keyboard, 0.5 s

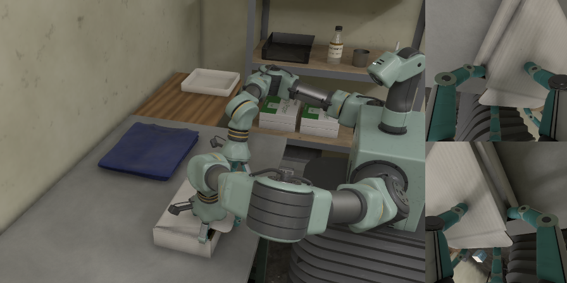R 56 727 986, -13 95 -28, 95 20 22, 94, tips 0 -63 146, 35 9 141, -57 35 147. L 3 727 813, 4 95 31, -68 -20 70, 93, tips 0 62 146, 34 -9 142, -55 -35 146. Base. Camera 1657, 0 50 87, 100 -1 0

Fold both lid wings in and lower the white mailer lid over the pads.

R> d3 r3 s1 z10 thumb 0 -1 0 index 3 0 0 middle -1 1 0 L> d3 r2 s1 z10 thumb 0 1 0 index 3 0 1 middle -2 -1 1
